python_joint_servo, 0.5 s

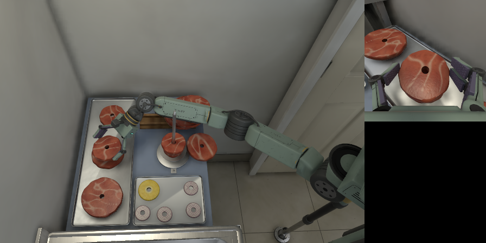R joints 6 75 -63 46 -78 60 -59, 930 368 75, 15 80 -58, 99 -13 8, 110. Torso joints 607. Base. Camera 388 591 1089, 33 -43 -84, -75 -66 4
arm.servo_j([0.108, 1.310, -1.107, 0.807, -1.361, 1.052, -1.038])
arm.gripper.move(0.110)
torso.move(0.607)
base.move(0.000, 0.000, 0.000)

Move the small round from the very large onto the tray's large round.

arm.servo_j([0.073, 1.288, -1.103, 0.741, -1.355, 1.028, -1.090])
arm.gripper.move(0.106)
